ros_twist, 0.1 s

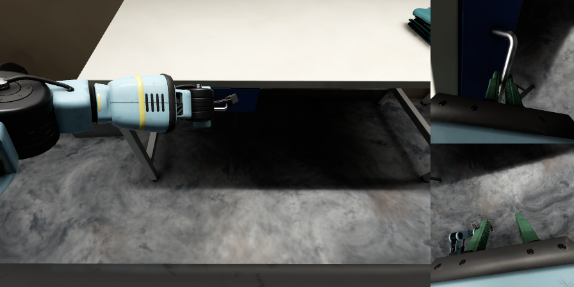R 365 -413 972, 17 0 -99, 0 -100 0, 51. L 684 36 711, 66 -1 -75, -75 0 -66, 12. Base. Head 0 56. Camera 213 1 1201, 56 0 -83, 0 -100 0

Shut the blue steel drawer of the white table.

right_twist: {linear: {x: 0.000, y: 0.000, z: 0.000}, angular: {x: 0.00, y: 0.00, z: 0.00}}
right_gripper: {position: 0.051}
left_twist: {linear: {x: -0.003, y: -0.002, z: 0.000}, angular: {x: 0.03, y: 0.02, z: 0.00}}
left_gripper: {position: 0.009}
cmd_vel: {linear: {x: 0.000, y: 0.000}, angular: {z: 0.00}}
head: {pan: 0.00, tilt: 0.00}
